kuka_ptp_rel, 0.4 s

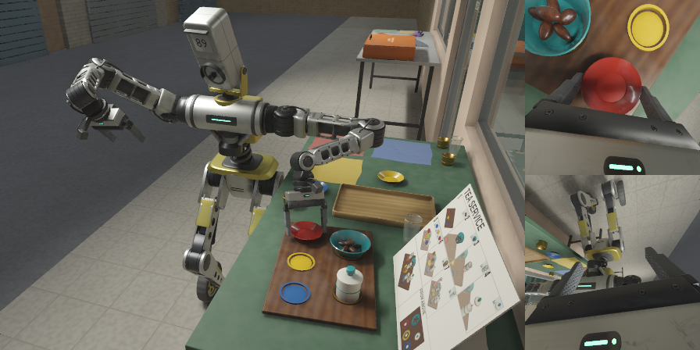R joints -45 142 52 81 153 -112 40, 369 -217 265, -57 17 -81, -10 -98 -14, 110. L joints 78 90 -86 133 -120 76 74, 369 379 38, 38 19 -91, 45 -89 0, 99. Torso joints 288. Base. Camera 1401 568 755, -85 -27 -45, -31 95 0

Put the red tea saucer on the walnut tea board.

L: PTP_REL {A1 -0.52, A2 -0.16, A3 -0.36, A4 -0.17, A5 -0.69, A6 -0.56, A7 0.32}
L: GRIP(95.4)
